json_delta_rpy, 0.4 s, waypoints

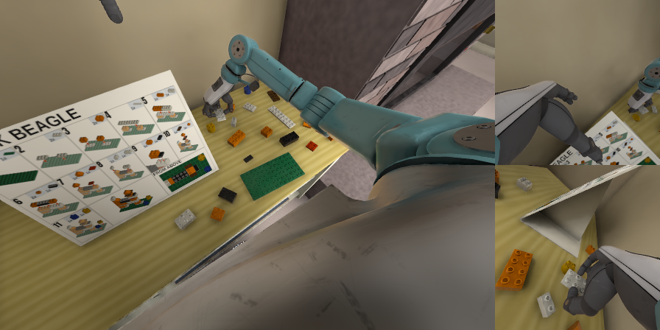R 610 -181 764, 1 0 -100, 20 98 0, 16, tips 17 25 107, 17 66 108, 6 45 63. L 542 -31 1128, 0 0 -100, -100 0 0, 96, tips 15 12 123, 21 -106 124, 4 -106 125. Base. Camera 177 -34 1217, 40 -25 -88, -53 -85 0

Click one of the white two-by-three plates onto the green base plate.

{"right": {"position": {"x": -81.3, "y": -30.5, "z": -0.9}, "rotation": {"roll": 0.1, "pitch": 0.6, "yaw": 27.6}, "grip": 0.01, "thumb": {"thumb_x": 0.8, "thumb_y": 13.3, "thumb_z": -5.8}, "index": {"index_x": 2.3, "index_y": -14.2, "index_z": -6.7}, "middle": {"middle_x": 0.0, "middle_y": -0.4, "middle_z": 0.2}}, "left": {"position": {"x": 0.1, "y": 0.1, "z": -0.1}}}
